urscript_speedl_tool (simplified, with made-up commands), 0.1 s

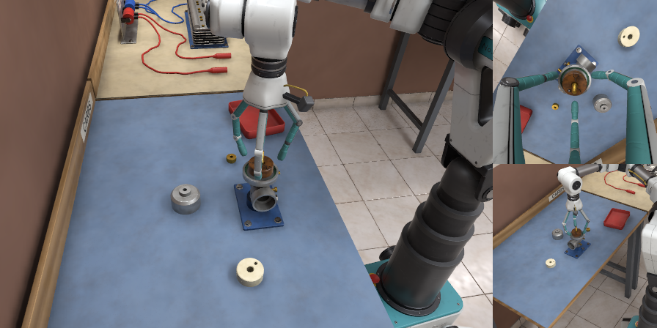R 50 511 601, 0 100 0, -93 0 -36, 75, tips 0 -44 199, 38 22 199, -38 22 200. Camera 647, 3 66 75, 100 -4 0

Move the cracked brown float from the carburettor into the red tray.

speedl(in_tool([-0.003, -0.007, 0.004, 0.00, 0.00, 0.00]), a=5)
rq_move(145)
set_thumb([0.000, 0.000, 0.000])
set_index([0.000, 0.000, 0.000])
set_middle([0.000, 0.000, 0.000])
